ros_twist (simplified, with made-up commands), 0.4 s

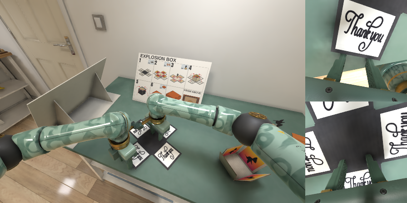R 507 -23 814, 1 -1 -100, 72 70 1, 40. L 378 107 816, -15 -3 -99, -67 -73 12, 41. Base. Camera 170 0 1326, 75 -1 -66, -1 -100 0

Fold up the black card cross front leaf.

right_twist: {linear: {x: -0.002, y: 0.001, z: 0.000}, angular: {x: 0.00, y: 0.00, z: 0.00}}
right_gripper: {position: 0.040}
left_twist: {linear: {x: -0.002, y: 0.006, z: 0.010}, angular: {x: -0.21, y: -0.32, z: -0.29}}
left_gripper: {position: 0.041}
cmd_vel: {linear: {x: 0.000, y: 0.000}, angular: {z: 0.000}}
